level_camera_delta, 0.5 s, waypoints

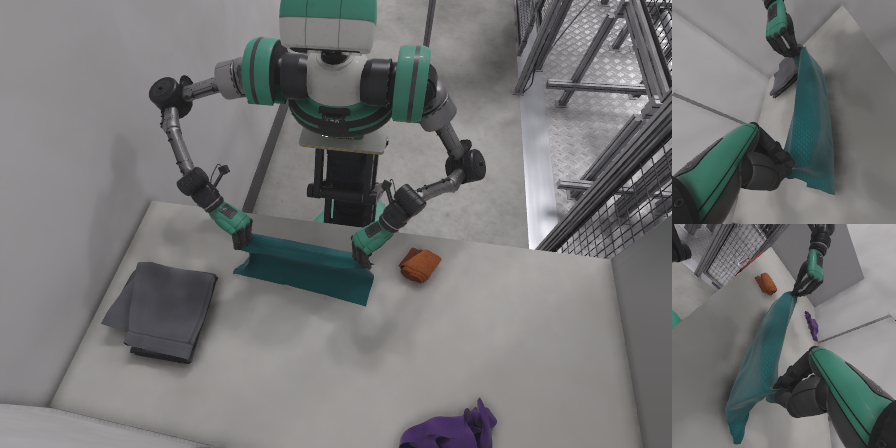R -342 952 500, -5 96 -27, 92 -6 -39, 0, tips 14 40 124, 21 50 126, 4 50 125, -13 47 122, -28 49 109. L 5 951 431, -5 96 -26, 95 12 27, 0, tips 14 -45 123, 22 -51 126, 2 -50 127, -13 -47 122, -28 -49 110. Base. Camera 1950, -7 87 49, 100 8 0

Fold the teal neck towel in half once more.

R498506506499501499500t507537479i497476488m500490494r500501500l500500500 L499505505499500500500t506466479i496523488m503513492l500500500 B500500500
